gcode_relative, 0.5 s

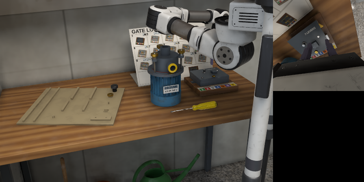R 409 -450 118, 0 -1 -100, -91 -41 0, 45. Base. Camera 10 1050 663, 46 -79 -41, -88 -48 -5

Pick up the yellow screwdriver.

G91 G1 X-4.6 Y17.1 Z15.7 A0.2 B0.6 C54.9 S44.9
